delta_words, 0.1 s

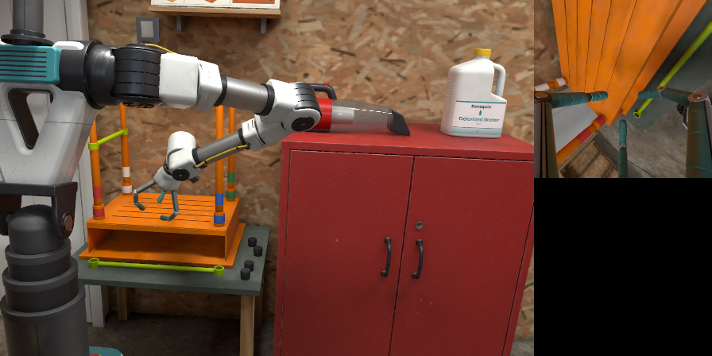R -345 513 1360, -40 81 44, -19 39 -90, 61, tips 0 -37 186, 32 18 186, -32 18 186. Base. Camera 1154, 1 28 96, 100 -3 0

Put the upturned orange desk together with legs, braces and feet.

R right 3 down 37 near 23 tipaway 7 cw 1 tipright 8 open 1i500500500m500500500 B500500500
